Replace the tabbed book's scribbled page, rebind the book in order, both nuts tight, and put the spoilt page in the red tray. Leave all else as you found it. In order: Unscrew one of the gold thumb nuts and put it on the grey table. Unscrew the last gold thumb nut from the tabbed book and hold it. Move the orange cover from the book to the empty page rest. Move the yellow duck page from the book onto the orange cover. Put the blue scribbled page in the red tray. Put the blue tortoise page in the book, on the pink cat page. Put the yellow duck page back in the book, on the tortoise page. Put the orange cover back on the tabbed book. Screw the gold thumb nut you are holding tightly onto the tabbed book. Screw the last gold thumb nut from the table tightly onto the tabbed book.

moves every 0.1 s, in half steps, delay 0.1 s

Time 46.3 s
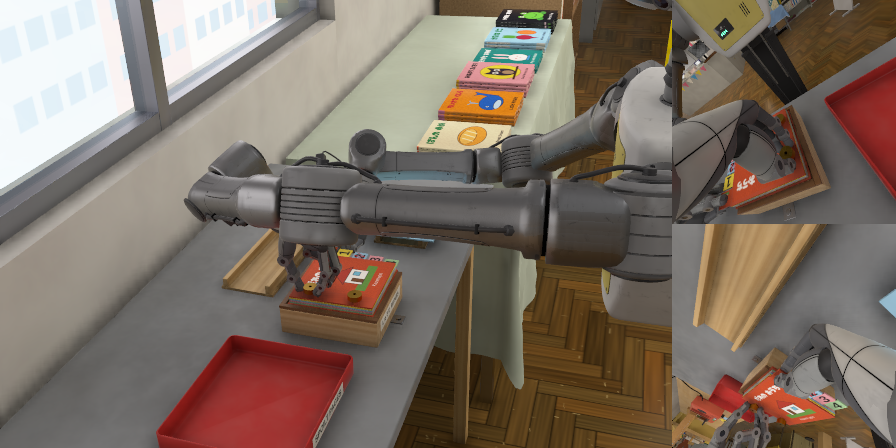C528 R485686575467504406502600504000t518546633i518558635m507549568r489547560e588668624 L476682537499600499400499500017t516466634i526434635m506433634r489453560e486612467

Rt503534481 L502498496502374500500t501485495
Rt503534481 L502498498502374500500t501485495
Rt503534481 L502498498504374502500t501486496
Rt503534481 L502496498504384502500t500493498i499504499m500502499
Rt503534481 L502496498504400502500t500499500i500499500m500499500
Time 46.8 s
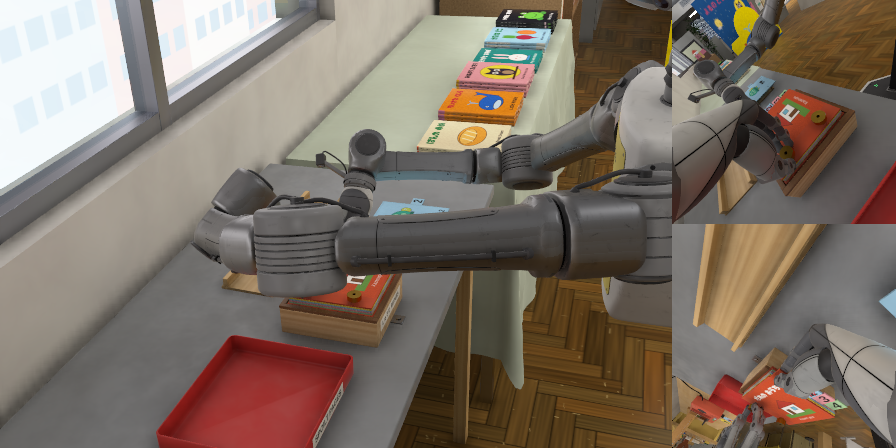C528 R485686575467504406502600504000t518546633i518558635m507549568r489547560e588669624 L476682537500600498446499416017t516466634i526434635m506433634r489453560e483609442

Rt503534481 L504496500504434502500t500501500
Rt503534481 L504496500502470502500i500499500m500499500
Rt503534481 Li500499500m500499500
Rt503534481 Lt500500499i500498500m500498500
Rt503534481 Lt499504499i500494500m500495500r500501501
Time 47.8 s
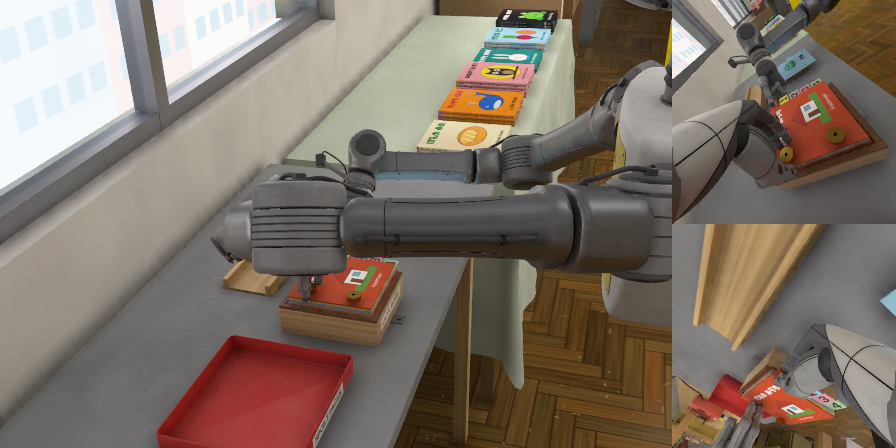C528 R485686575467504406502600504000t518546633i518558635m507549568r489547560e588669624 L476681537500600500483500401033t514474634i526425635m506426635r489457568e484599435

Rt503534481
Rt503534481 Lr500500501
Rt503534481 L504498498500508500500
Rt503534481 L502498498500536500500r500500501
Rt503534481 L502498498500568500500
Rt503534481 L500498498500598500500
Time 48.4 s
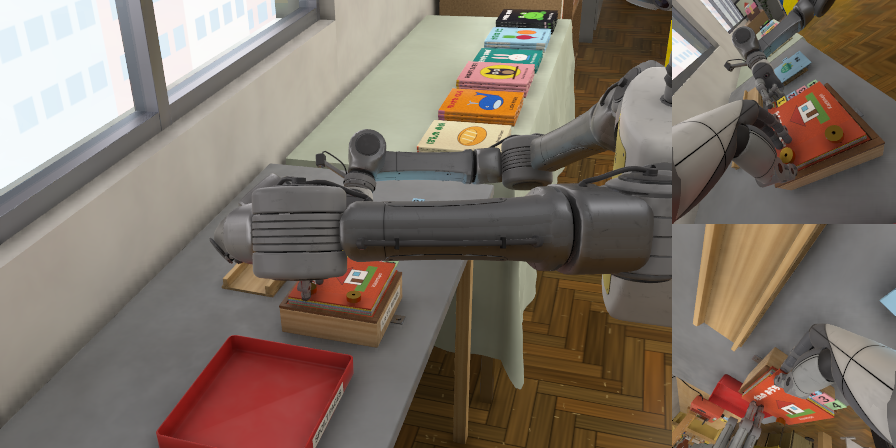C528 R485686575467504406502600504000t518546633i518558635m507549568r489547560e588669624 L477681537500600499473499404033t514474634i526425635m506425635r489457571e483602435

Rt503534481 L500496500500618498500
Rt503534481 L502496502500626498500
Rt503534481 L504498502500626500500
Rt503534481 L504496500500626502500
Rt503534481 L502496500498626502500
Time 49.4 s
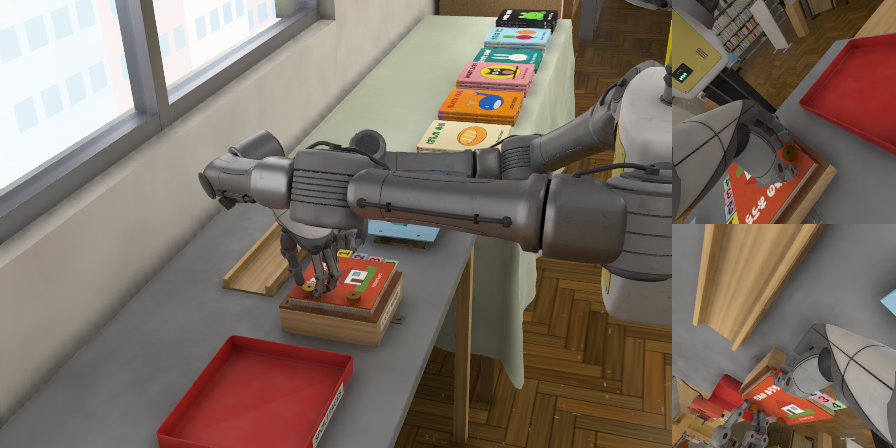C528 R485686575467504406502600504000t518546633i518558635m507549568r489547560e588669624 L477681538501600502431500573033t514474634i526425635m506425635r489457571e492609483

Rt503534481 L500498496498626504500
Rt503534481 L500496496498626504500e510430506
Rt503534481 L500496498498628502500
Rt503534481 L500496498498626502500
Rt503534481 L500496496500624502500
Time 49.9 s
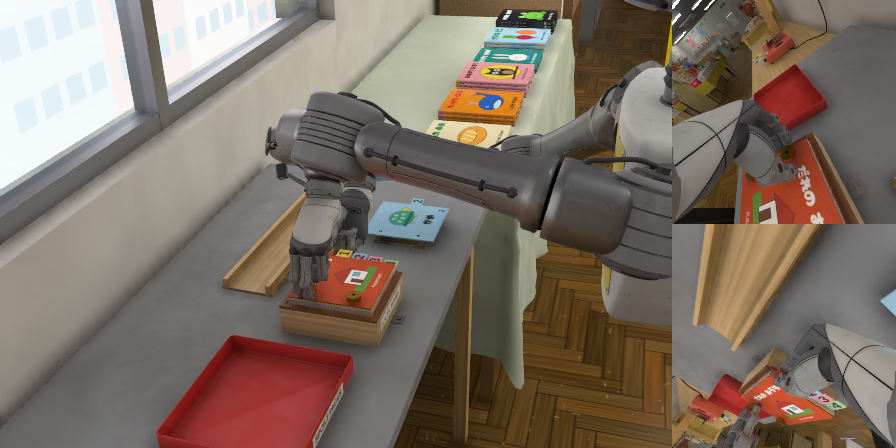C528 R485686575467504406502600504000t518546633i518558635m507549568r489547560e588669624 L477681538501600500546500589033t514474634i526425635m506425635r489457571e494589484

Rt503534481 L500496496500624500500
Rt503534481 L502496498500626500500
Rt503534481 L502498498502626500500
Rt503534481 L502498496502624500500e484468410
Rt503534481 L502498496502624500500
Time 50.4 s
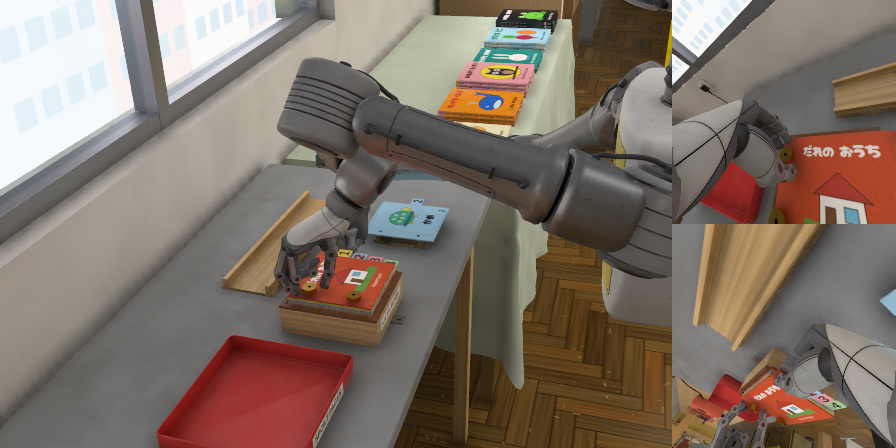C528 R485686575467504406502600504000t518546633i518558635m507549568r489547560e588669624 L476681538500600500600500509033t514474634i526425635m506425635r489457571e491579471

Rt503534481 L502500496502622500500t501497500i500502500m500502500
Rt503534481 L500502496502606498500t501494500i500505500m500505500
Rt503534481 L498500496502584498500
Rt503534481 L498498498502548498500t501495500i500505500m500505500e500494482
Rt503534481 Lt501496500i500505500m500505500
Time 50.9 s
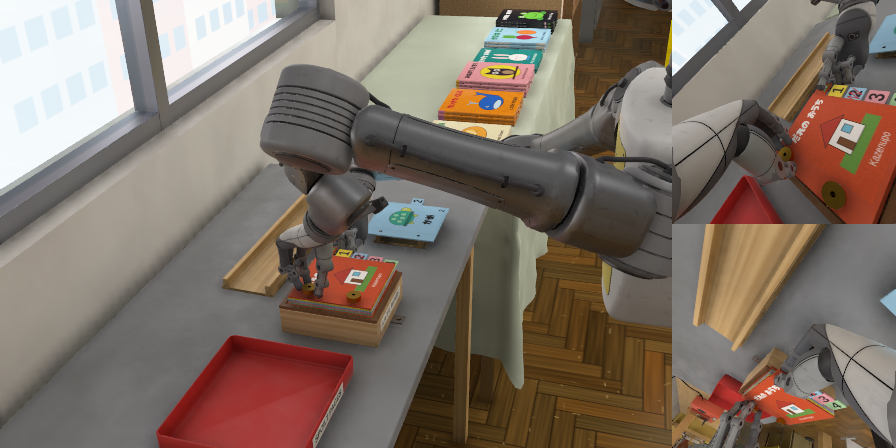C528 R485686575467504406502600504000t518546633i518558635m507549568r489547560e588669624 L477682537500600499558499419023t515469634i526430635m506430635r489457571e489574451

Rt503534481 Lt500497499i499501500m500501499
Rt503534481 L500498498502498500500t501491497i499502499m500502498r500500497
Rt503534481 Lt501488496i499503498m500504497
Rt503534481 Lt501488497m500504499r500500497
Rt503534481 L500498500500492500500t501487496i500503499m500505498r500500497
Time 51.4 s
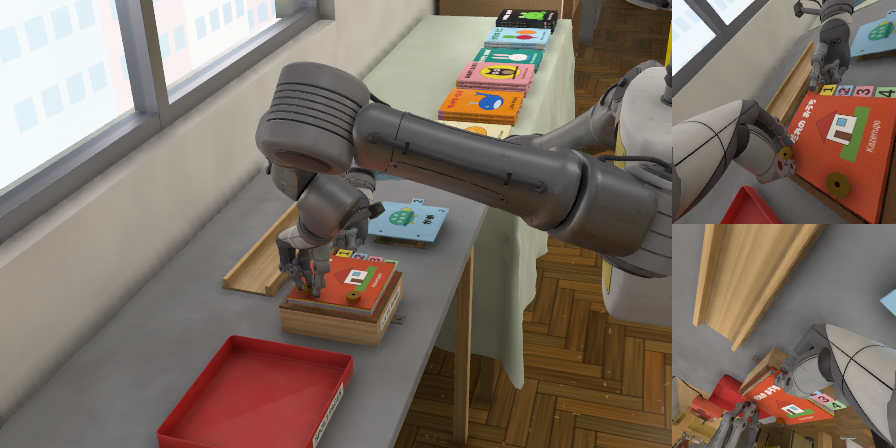C528 R485686575467504406502600504000t518546633i518558635m507549568r489547560e588669624 L477682537500600500556500417018t516467634i525434634m507432634r489457569e489574450

Rt503534481 L500498500500462500500t501486496i499504499m500506498r500500497
Rt503534481 L500498500500430500500t501485495r500500497e498514532
Rt503534481 L500498500500398500500t501484496i499504499m500507498r500499497
Rt503534481 L500498500500382500500t501485496i500505499r500499497e510516590
Rt503534481 L500498500500374502500t501485496r500499497
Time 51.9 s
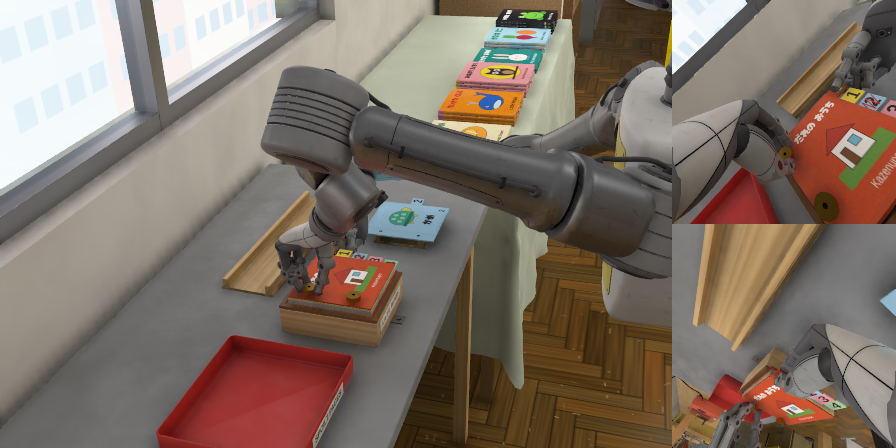C528 R485686575467504406502600504000t518546633i518558635m507549568r489547560e588669624 L477682537501600500585499448016t516466634i525434634m507432634r489456565e489577456

Rt503534481 L500498498498372502500t501485495m499508497r500499497
Rt503534481 L502498498498372502500t501484495i499505499m499509497
Rt503534481 L502498498498372500500t501484495r500499499
Rt503534481 L504498498498372500500t501484495i499506498r500499499
Rt503534481 L504500496498370500500t501484495
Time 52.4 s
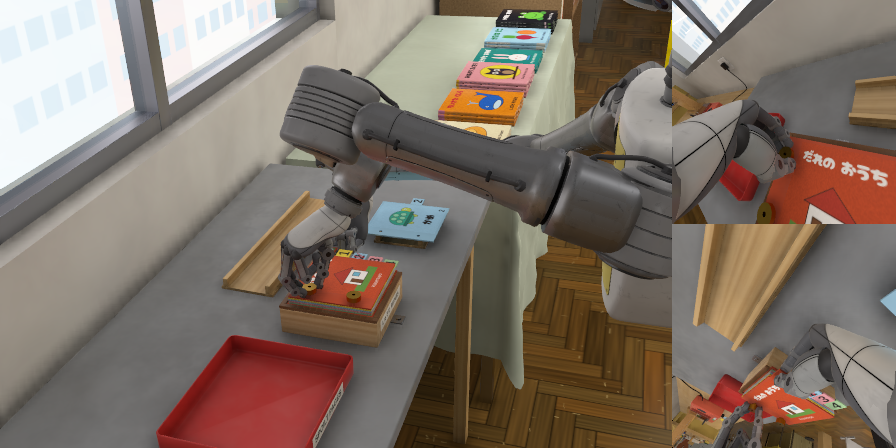C528 R485686575467504406502600504000t518546633i518558635m507549568r489547560e588669624 L476681537500600501578499562016t516465634i525435635m507432635r489454561e493588481

Rt502534481 L504500498500372500500t501484495
Rt502534481 L504500498500374500500t501484495
Rt503534481 L504500498500374500500t501485495m500510496
Rt502534481 L504500498500374498500t501485495
Rt502534481 L504500498502374498500t501485495
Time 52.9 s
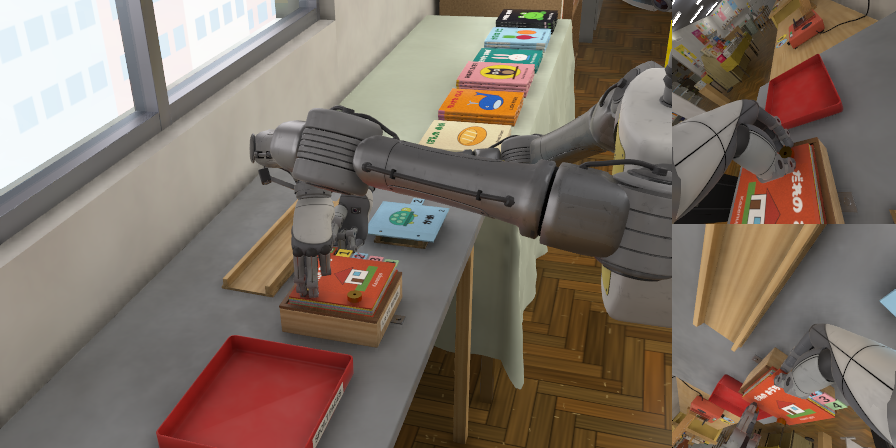C528 R485686575467504406502600504000t518546633i518558635m507549568r489547560e588669624 L476681537500600500477500597016t516465634i526434635m507432635r489454560e494605487

Rt502534481 L504500498502374500500t501485495
Rt502534481 L504500498502374500500t501485495
Rt502534482 L504500498502374500500t501485495e470532424
Rt502534482 L502500498502374500500t501485495
Rt502534482 L502500498502374500500t501485495
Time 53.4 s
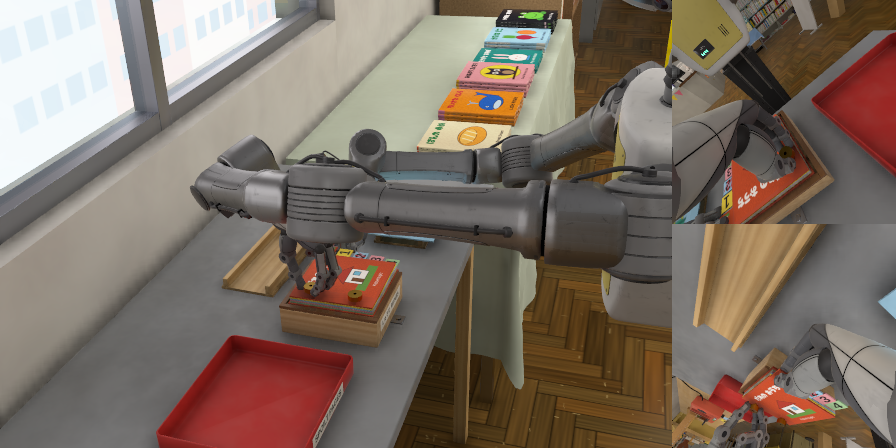C528 R485686576466505406502600504000t518546633i518558635m507549568r489547560e588669624 L476682537499600500406500533016t516465634i526435635m507432635r489454560e489613476

Rt502534482 L502500498502372498500t501485495
Rt502534481 L502500498504372498500t501485495
Rt503534481 L500500500504374500500t501484495
Rt503534481 L500498500504378502500t501484495e497464396
Rt502534481 L502498498504392500500t501484495
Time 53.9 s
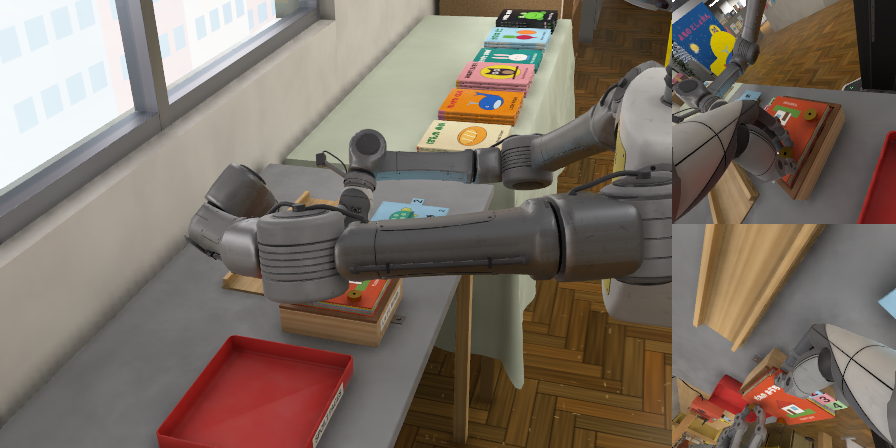C528 R485686576466505406502600504000t518546633i518558635m507549568r489547560e588669624 L477682537500600498437499422016t516466634i526435634m507433635r489454560e483610439

Rt502534482 L500496498504414500500t501484495
Rt502534482 L500490500502450500500t502484495
Rt502534481 L500488500t502484495
Rt502534481 Lt502484495
Rt502534481 Lt502484495
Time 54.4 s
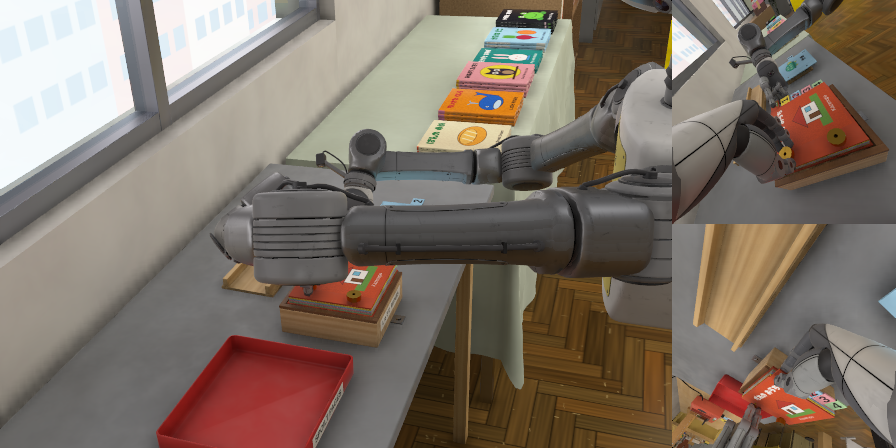C528 R485686575467504406502600504000t518546633i518558635m507549568r489547560e588669624 L477680538500600500484500401016t516466634i526435634m507433635r489454560e483601434

Rt502534481 Lt502484496
Rt502534481 Lt502484496
Rt502534481 L502496498t502484496
Rt502534482 L502488498t502484495
Rt502534482 L500480498
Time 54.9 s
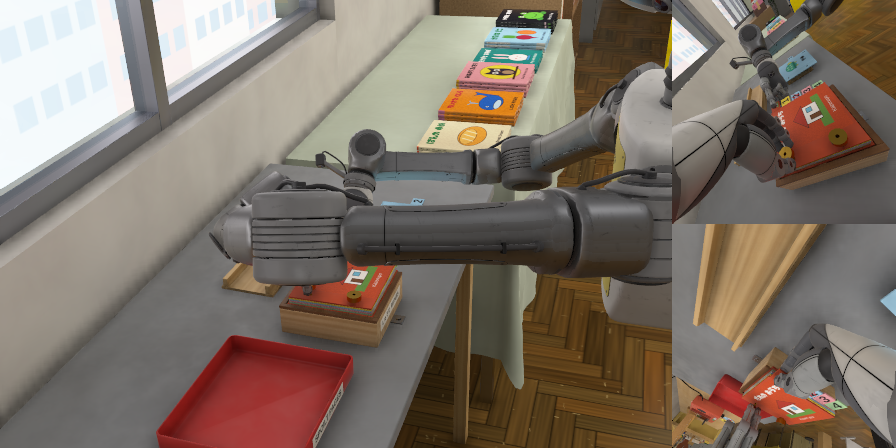C528 R485686575467504406502600504000t518546633i518558635m507549568r489547560e588669624 L476680537500600500483500401016t516466634i526435634m507433635r489454560e484601434

Rt502534481 L496472498
Rt502534481 L484468498500504500500
Rt502534481 L458476498500510500500
Rt502534482 L434492500500516500500
Rt502534482 L412508500500520500500
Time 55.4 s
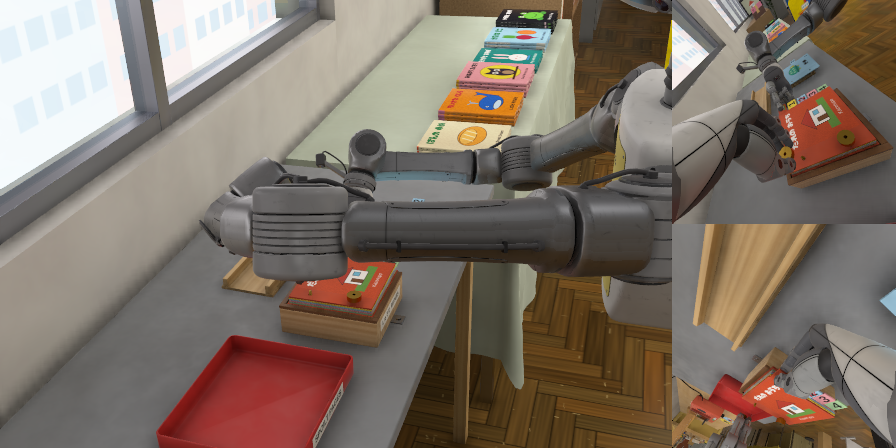C528 R485686575467504406502600504000t518546633i518558635m507549568r489547560e588669624 L472674537500600500480500402016t516466634i526435634m507432635r489454560e484600434

Rt502534481 L406518503500520500500
Rt502534481 L416532500502518500500
Rt502534481 L438548500500514502500
Rt502534481 L466564500500508502500
Rt502534481 L488572500
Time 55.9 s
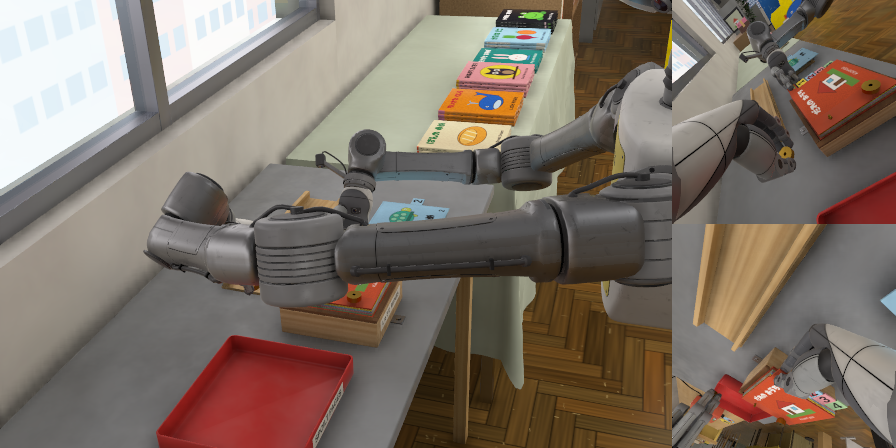C528 R484686575467504406502600504000t518546633i518558635m507549568r489547560e588669624 L451681538501600500464501407016t516466634i526435634m507432635r489454560e483614445

Rt502534481 L500572498
Rt502534481 L502560498
Rt502534482 L502542498500500502500
Rt502534482 L502528498t502489497i499503499m499507497
Rt502534481 L504514498t500497499i500501500m500502499
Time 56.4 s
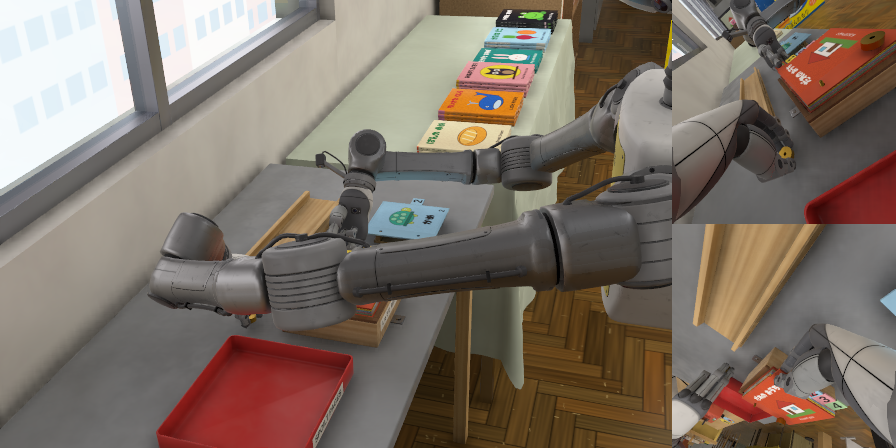C528 R485686575467504406502600504000t518546633i518558635m507549568r489547560e588669624 L449698538501600500463500407016t516466634i526435634m507432635r489454560e484626449

Rt502534481 L504508498t500501500i500499500m500499500
Rt502534481
Rt502534482 Li500499500m500499500
Rt502534482 Lt500501500i500499500m500499500
Rt502534481 Lt500503500i500496500m500497500
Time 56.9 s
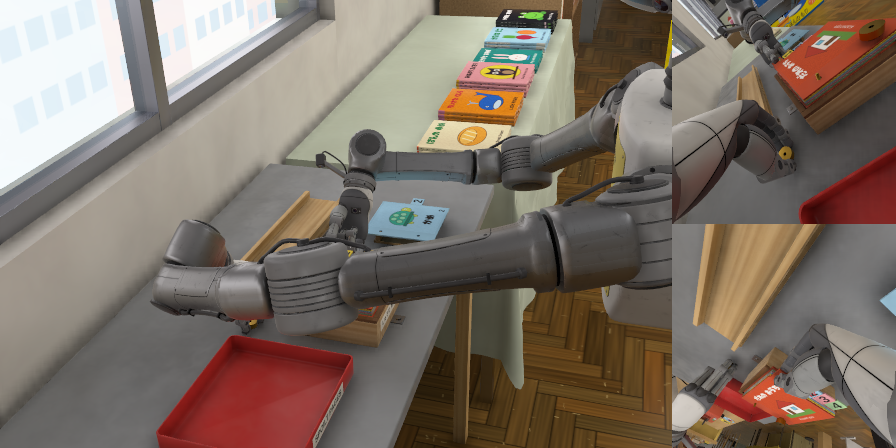C528 R485686575467504406502600504000t518546633i518558635m507549568r489547560e588669624 L449699538500600500463500407019t516468634i526434635m507431635r489454560e484627449

Rt502534481 Lt499507500i500493500m500493500r500501504
Rt502534481 Lt499508500m500494500r500501506
Rt502534482 Lt499507500i500496501m500497500r500501507
Rt502534482 L502492498t499505500i500498501r500501506
Rt502534481 L502478498r500501505
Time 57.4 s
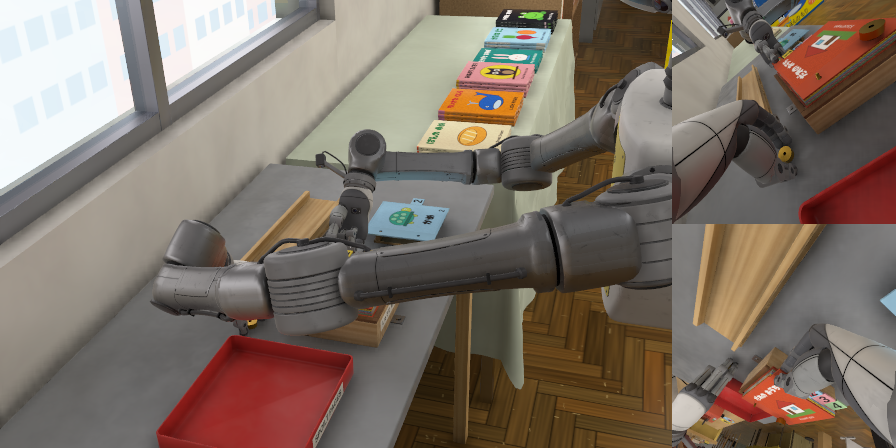C528 R485686575467504406502600504000t518546633i518558635m507549568r489547560e588669624 L449700538500600500463500407034t514475634i526426635m507424635r489455567e484626449

Rt502534481 L502458498500502500500t500499500r500501503
Rt502534481 L504438498500508500500t500497500r500501502
Rt502534482 L508428496500524500500
Rt502534482 L512432494500550500500
Rt502534482 L518444494500576500500t500499500
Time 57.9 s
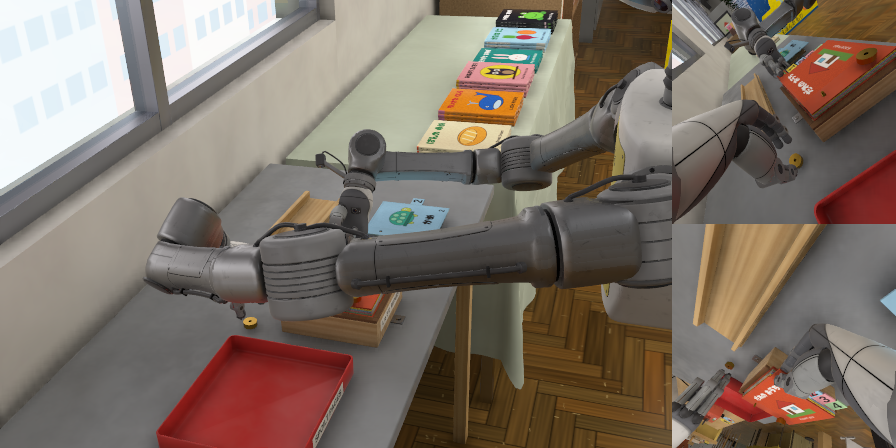C528 R485686575467504406502600504000t518546633i518558635m507549568r489547560e588669624 L450689538500600500456500410034t514475634i526425636m507425635r489457571e483620449

Rt502534482 L524456496500598500500
Rt502534481 L526460494498610500500
Rt502534481 L528462494498616500500
Rt502534481 L528464494498602500500
Rt502534481 L526472494498576500500
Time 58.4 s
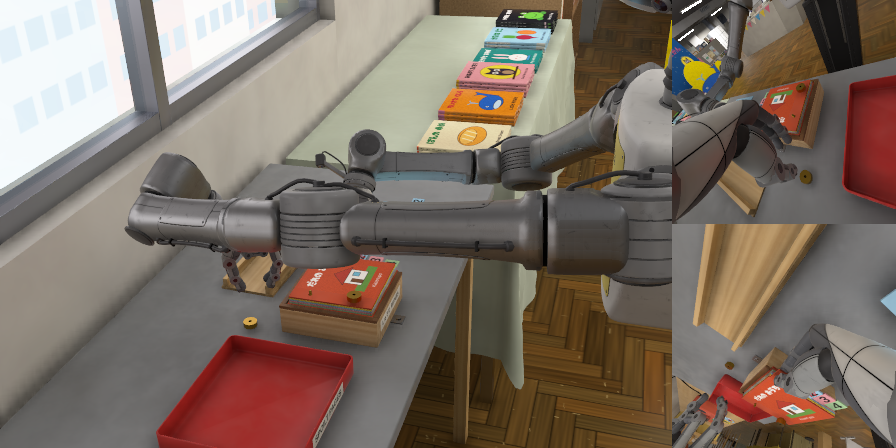C528 R484686575467504406502600504000t518546633i518558635m507549568r489547560e588669624 L454677537499600501404500472033t515474634i526425636m507425635r489457571e489618475

Rt502534481 L522478492498556500500e540510576
Rt502534482 L520482490498550500500e524496544
Rt502534482 L518482492498548502500e512478524
Rt502534482 L524482490498562502500e504450514
Rt502534482 L532482488498588500500e508416516
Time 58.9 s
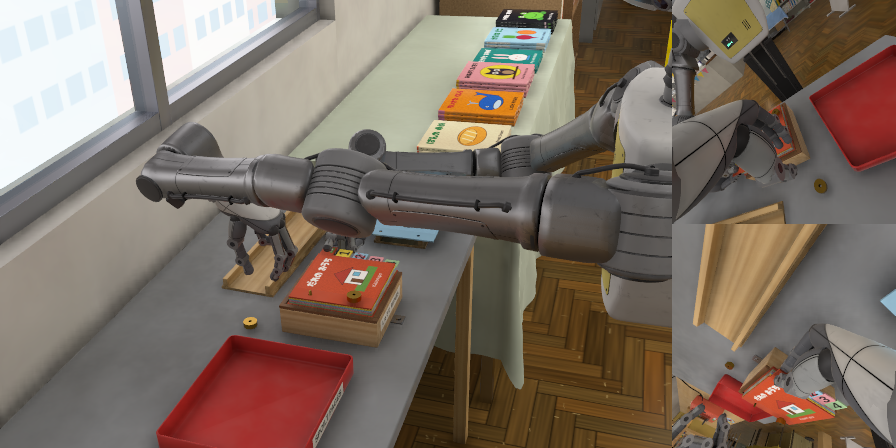C528 R485686575467504406502600504000t518546633i518558635m507549568r489547560e588668624 L457672537499600501405499531033t515474634i526425636m507425635r489457571e496612491

Rt502534481 L540484488498608500500e514394516
Rt502534481 L544490488498614500500e514406508
Rt503534481 L544492494500614500500e514416500
Rt502534481i508464477 L542494496500614500500
Rt502534481 L542496496498614500500
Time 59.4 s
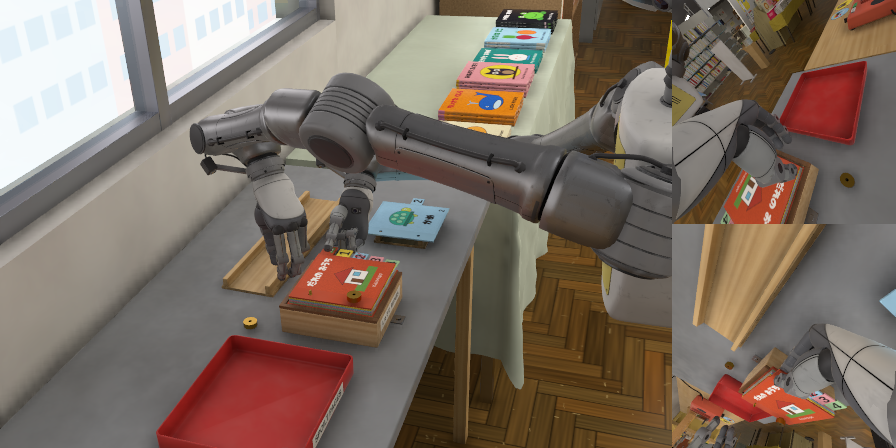C528 R485686575467504406502600504000t518546633i518558635m507549568r489547560e588669624 L467669535500600501471499596033t515474634i526425636m507425635r489457571e499584491

Rt502534482 L544498496498614500500
Rt502534482 L544496496500614500500
Rt502534481 L542498494500614500500
Rt502534481 L542500492500612500500
Rt502534481 L542502490498612500500e512442464
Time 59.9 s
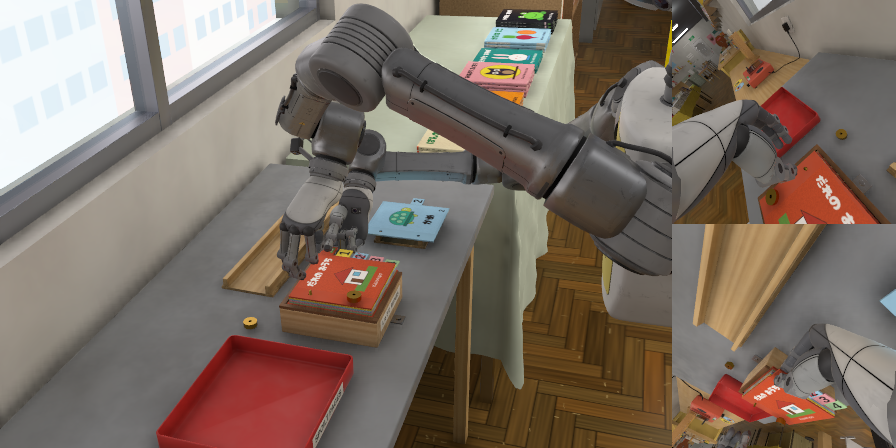C528 R485686575467504406502600504000t518546633i518558635m507549568r489547560e588669624 L476669534499600500559500581033t515474634i526425636m507425635r489457571e503567487

Rt502534482 L542504490498612500500e508448458
Rt502534482 L540506488500614500500e502458448
Rt502534482 L540506488500614498500e494468436
Rt502534481 L540506486500612498500e488478430
Rt502534481 L538506488500608500500e482488428
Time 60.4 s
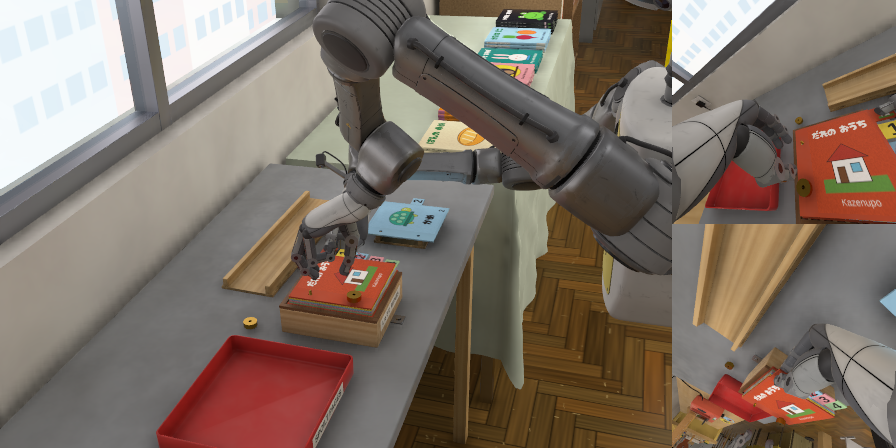C528 R485686575467504406502600504000t518546633i518558635m507549568r489547560e588669624 L488671532500600499598500482033t515474634i526425636m507425635r489457571e504553471

Rt502534481 L536506488502606500500e482494430
Rt502534482 L528504488502588500500
Rt502534482 L520502490502562500500
Rt502534482 L510502494500534500500
Rt502534481
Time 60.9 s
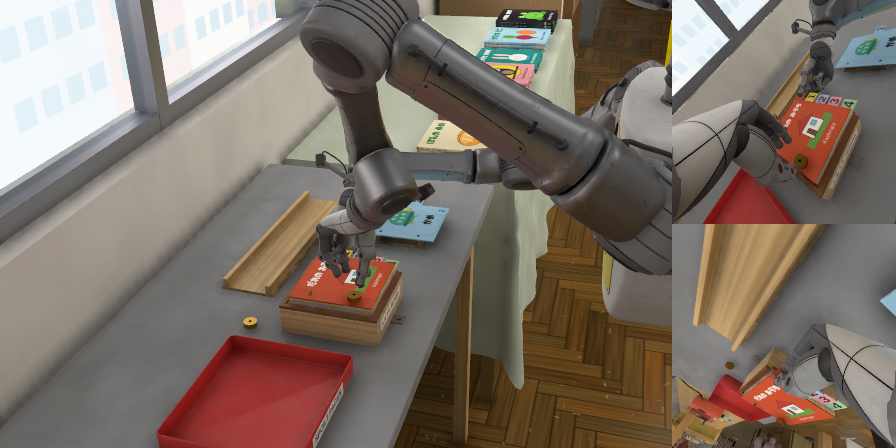C528 R485686575467504406502600504000t518546633i518558635m507549568r489547560e588669624 L495672530499600500561501421033t515474634i526425636m507425635r489457571e502552460

Rt502534481
Rt502534481
Rt502534481
Rt502534481
Rt502534482
Rt502534482
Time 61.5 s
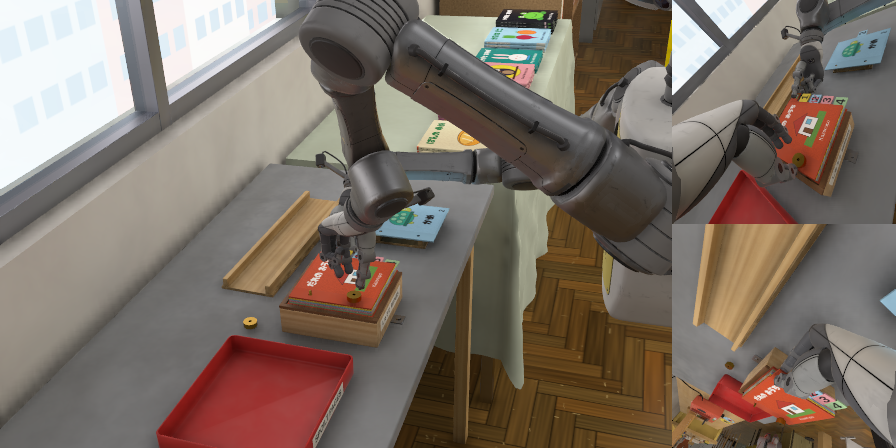C528 R485686575467504406502600504000t518546633i518558635m507549568r489547560e588669624 L495673530499600500557500418033t515474634i526425636m507425635r489457571e502552459

Rt502534482 L502500498
Rt502534481 L502506498
Rt502534481 L502514498502500498500
Rt502534481 L502524500
Rt502534481 L502530500
Rt502534482 L502528498
Rt502534482 L502524498t500498500i500503500m500502500
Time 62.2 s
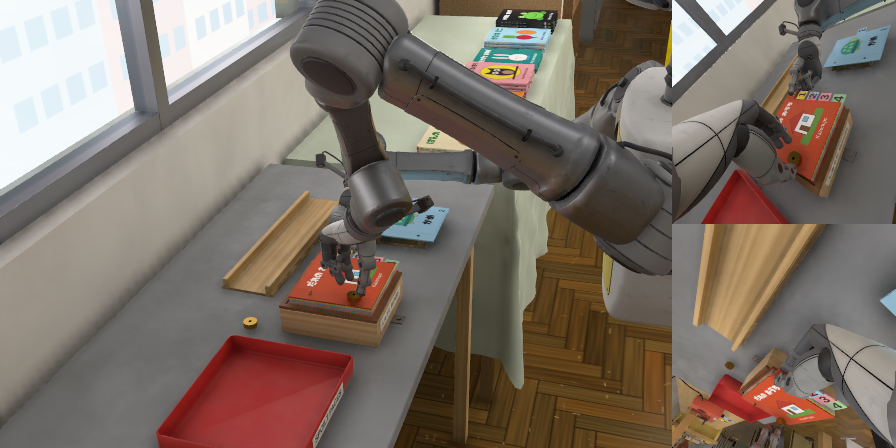C528 R485686575467504406502600504000t518546633i518558635m507549568r489547560e588669624 L495677530500600500557500418033t515474634i526425636m507425635r489457571e499557459

Rt502534481 L504518498t501495500i500506500m500505500
Rt502534481 L502512498500500500500t501495500
Rt502534481 Lt501495500i500506500m500505500
Rt502534482 L502502496t500501500m500505500
Rt502534482 Lt500499500i500501500m499500500
